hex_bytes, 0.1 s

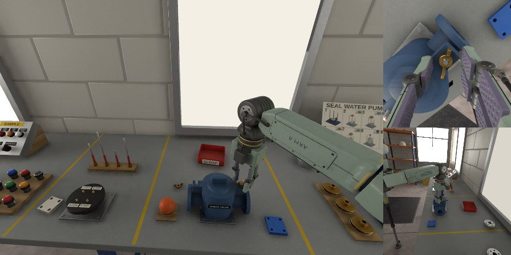R 165 424 417, 0 100 0, 66 0 -75, 37. Base. Camera 1367, 0 48 88, 100 0 0

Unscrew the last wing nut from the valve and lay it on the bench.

7B289A7F4800800800B21800800800
